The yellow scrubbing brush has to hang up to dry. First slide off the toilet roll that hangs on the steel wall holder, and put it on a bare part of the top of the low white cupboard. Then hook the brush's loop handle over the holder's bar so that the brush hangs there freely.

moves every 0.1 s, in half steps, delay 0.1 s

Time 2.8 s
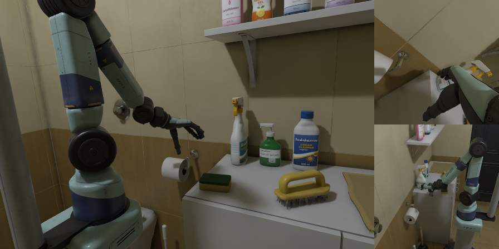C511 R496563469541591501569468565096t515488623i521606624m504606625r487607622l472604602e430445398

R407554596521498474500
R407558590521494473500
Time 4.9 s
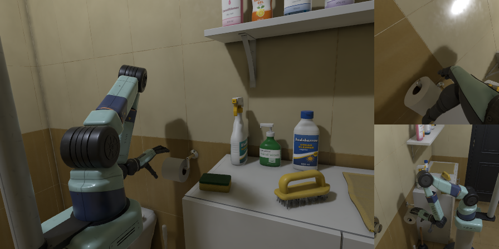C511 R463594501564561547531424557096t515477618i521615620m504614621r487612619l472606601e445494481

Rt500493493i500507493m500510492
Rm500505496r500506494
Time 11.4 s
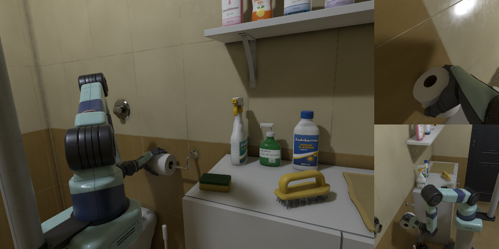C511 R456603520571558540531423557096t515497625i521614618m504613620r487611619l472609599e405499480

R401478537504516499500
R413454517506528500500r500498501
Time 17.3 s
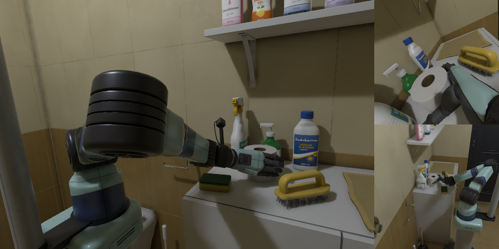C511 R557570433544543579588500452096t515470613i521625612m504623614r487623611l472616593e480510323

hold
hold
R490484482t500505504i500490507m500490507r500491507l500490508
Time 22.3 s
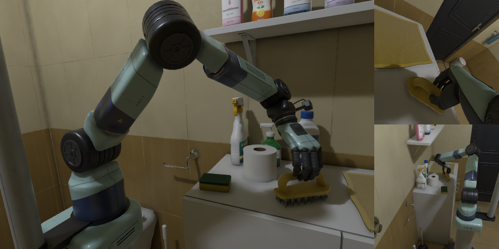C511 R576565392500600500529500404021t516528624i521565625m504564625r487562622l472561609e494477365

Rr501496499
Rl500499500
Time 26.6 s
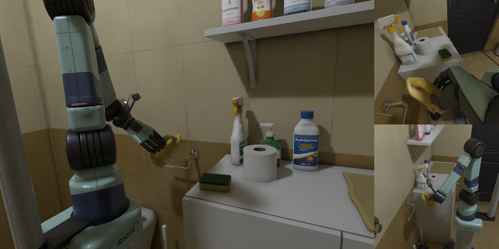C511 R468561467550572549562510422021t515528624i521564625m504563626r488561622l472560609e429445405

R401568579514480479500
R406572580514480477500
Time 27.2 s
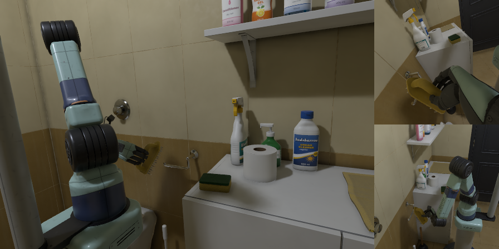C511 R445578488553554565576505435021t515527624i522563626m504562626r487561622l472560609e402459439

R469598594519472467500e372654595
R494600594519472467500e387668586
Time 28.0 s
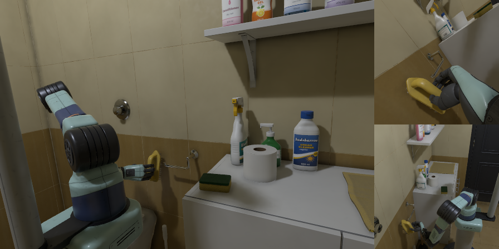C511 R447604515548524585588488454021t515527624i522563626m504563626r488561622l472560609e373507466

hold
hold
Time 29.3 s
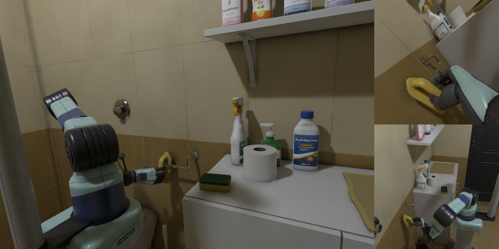C511 R462605510548519586588491453021t515527624i522564626m504563626r488561622l472560609e374515471

R558504465
R547512469
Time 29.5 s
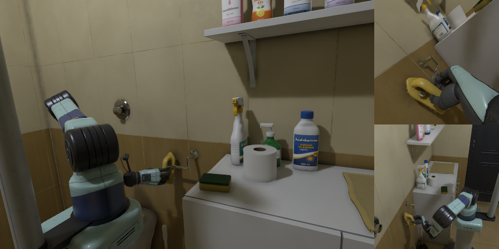C511 R467606507548519586588491453021t515527624i522564626m504563626r488561622l472560609e375517472

R536518474
R521524481
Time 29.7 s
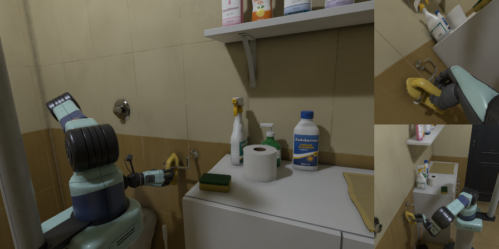C511 R471606504548519586588491453021t515527624i522564626m504563626r488561622l472560609e376519473

R510526484
R501520491
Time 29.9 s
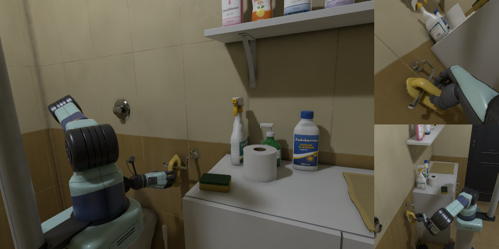C511 R474608502548519586588491453021t515527624i522564626m504563626r488561622l472560609e376522474

hold
R500504500
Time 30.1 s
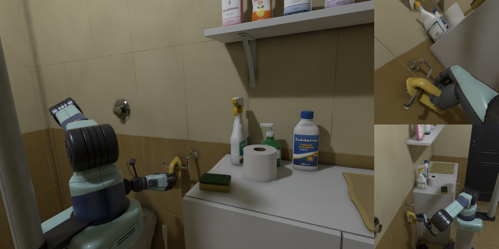C511 R474610501548519585588491453021t515527624i522564626m504563626r488561622l472560609e376525475

R500502500
hold
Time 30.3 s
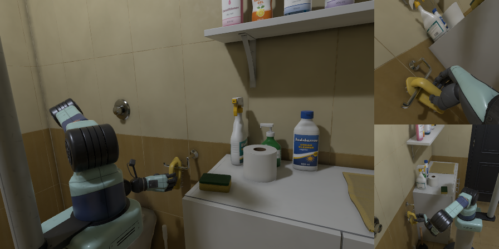C511 R474610501548519585588491453021t515527624i522564626m504563626r488561622l472560609e376525475

hold
Rt501511497i499494498m500497499r500498499
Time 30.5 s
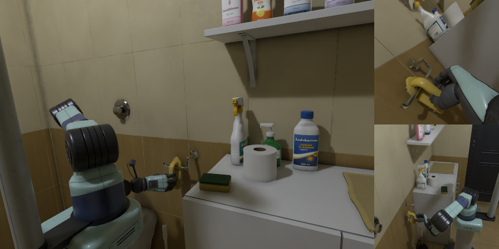C511 R474611501548519585588491453021t515527624i522564626m504563626r488561622l472560609e376525475

Rt499500500i500499500m500499500r500499500
Rt500498500i500502500m500502500r500502500l500502500
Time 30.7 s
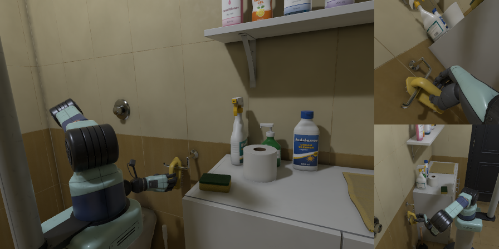C511 R474611501548519585588491453021t516527624i521564626m504563626r488561622l472560609e376525475

Rt500496500i500504500m500505500r500505500l500505500
Rt500491499i500511499m500509499r500513500l500516500
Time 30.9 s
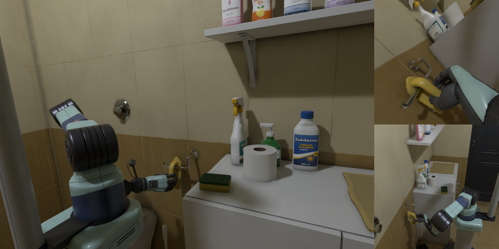C511 R474611501548519585588491453025t516525625i522565626m504564626r488562622l472561609e376525475

Rt500489500i500513500m500513500r500510500l500515501
Rt499493500i500509500m500510500r500510499l500512500
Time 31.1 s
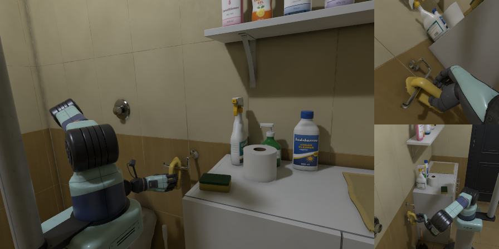C511 R474611501548519585588491453035t516520624i522571625m504570625r488570622l472570610e376525475

Rt499498500r500506499l500507500
Rt500501500l500504499
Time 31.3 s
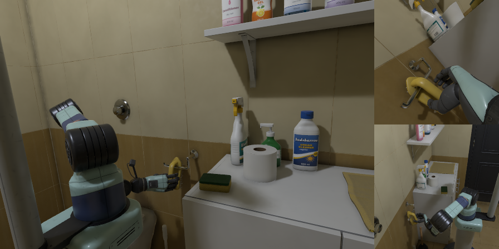C511 R474611501548519585588491453047t515515624i522577626m504577626r488575622l472577610e376525475

Rt500501500
R495498491
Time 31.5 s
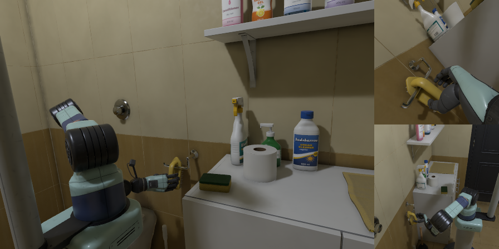C511 R474611501548519585588491453046t515516624i522578626m504577626r488577621l472580609e376525475

R485494473
R472486450
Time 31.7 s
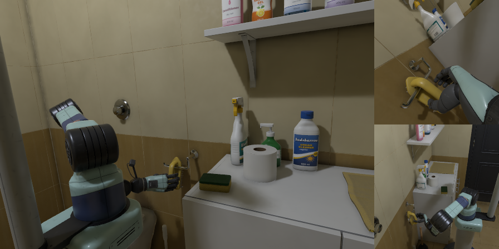C511 R474611500548519585588491453046t515516624i522578625m504578626r488578621l472580609e376525475

R459478429e462482466
R450472415
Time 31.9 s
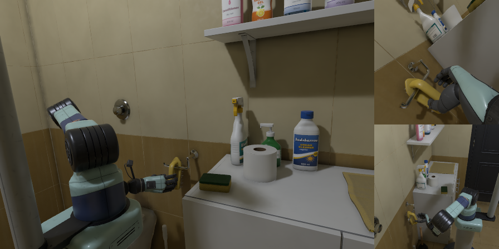C511 R471609496548519586588491453046t515516624i522578625m504578626r488578621l472580609e375524473

R447468405
R452470412
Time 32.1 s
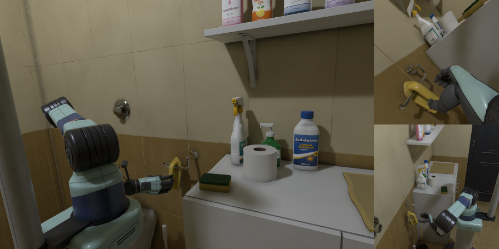C511 R467607489548519586588491453046t515516624i522578625m504578626r488578621l472580609e371522470

R461476430
R473484454
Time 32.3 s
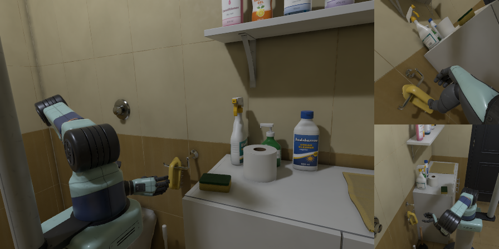C511 R463605482548519585588491453046t515516624i522578625m504578626r488578621l472580609e368520466

R485490473
hold
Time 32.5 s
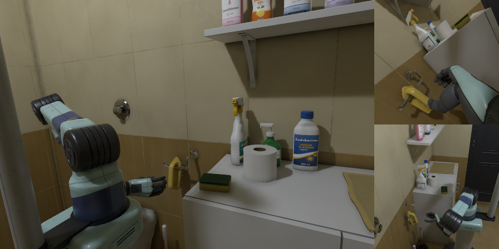C511 R461603478548519586588491453046t515516624i522578625m504578626r488578621l472580609e366518464

hold
hold
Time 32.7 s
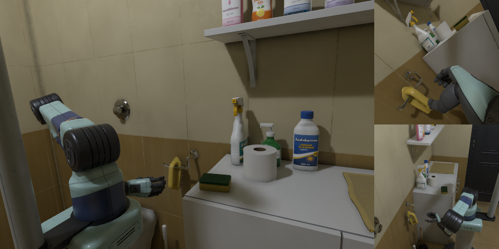C511 R460603477548519586588491453046t515516624i522578625m504578626r488578621l472580609e365518463

hold
hold
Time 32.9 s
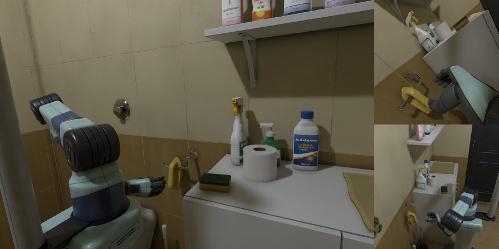C511 R460603477548519586588491453046t515516624i522578625m504578626r488578621l472580609e365518463

hold
hold
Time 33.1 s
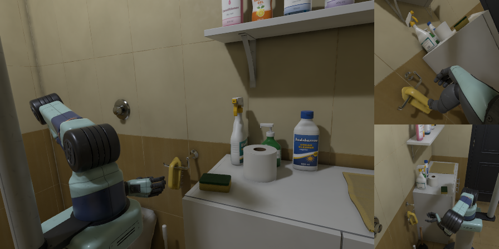C511 R460603477548519585588491453046t515516624i522578625m504578626r488578621l472580609e365518463

hold
hold
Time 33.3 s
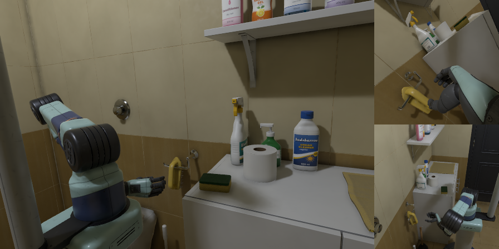C511 R460603477548519585588491453046t515516624i522578625m504578626r488578621l472580609e365518463

hold
hold
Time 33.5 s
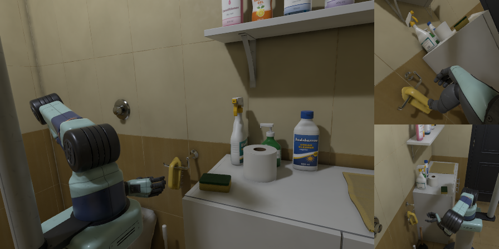C511 R460603477548519585588491453046t515516624i522578625m504578626r488578621l472580609e365518463

done
